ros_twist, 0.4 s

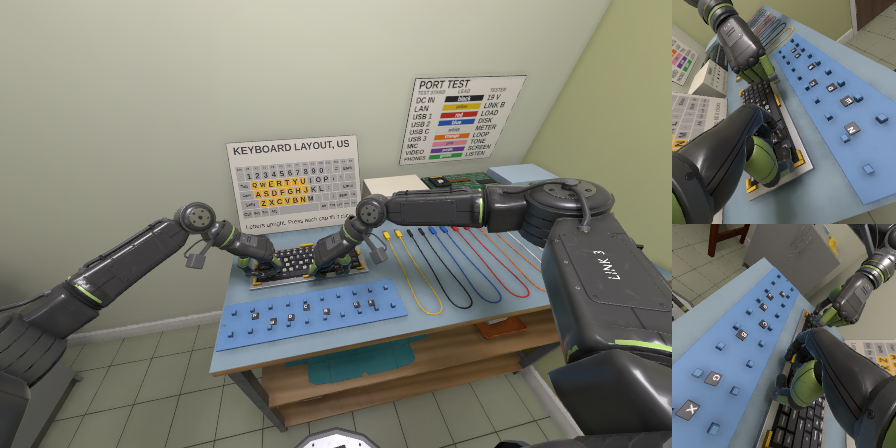R 468 -80 29, 6 -4 -100, 3 100 -4, 11, tips 17 28 107, 18 66 107, 6 43 74, -10 40 66, -22 39 60. L 508 94 26, -1 0 -100, 2 100 0, 4, tips 17 -33 106, 18 -59 108, 7 -45 62, -10 -43 56, -22 -42 51. Base. Camera 106 -18 515, 75 -16 -64, -20 -98 0

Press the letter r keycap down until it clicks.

right_twist: {linear: {x: -0.155, y: 0.044, z: -0.020}, angular: {x: 0.09, y: 0.08, z: 0.05}}
right_gripper: {position: 0.012}
right_thumb: {thumb_x: 0.000, thumb_y: 0.000, thumb_z: 0.000}
right_index: {index_x: 0.000, index_y: 0.000, index_z: 0.000}
right_middle: {middle_x: 0.000, middle_y: 0.000, middle_z: 0.000}
right_ring: {ring_x: 0.000, ring_y: 0.000, ring_z: 0.000}
right_little: {little_x: 0.000, little_y: 0.000, little_z: 0.000}
left_twist: {linear: {x: 0.084, y: -0.236, z: -0.016}, angular: {x: -0.01, y: 0.00, z: 0.02}}
left_gripper: {position: 0.000}
left_thumb: {thumb_x: 0.000, thumb_y: 0.000, thumb_z: 0.000}
left_index: {index_x: 0.000, index_y: 0.000, index_z: 0.000}
left_middle: {middle_x: 0.000, middle_y: 0.000, middle_z: 0.000}
left_ring: {ring_x: 0.000, ring_y: 0.000, ring_z: 0.000}
left_little: {little_x: 0.000, little_y: 0.000, little_z: 0.000}
cmd_vel: {linear: {x: 0.000, y: 0.000}, angular: {z: 0.000}}
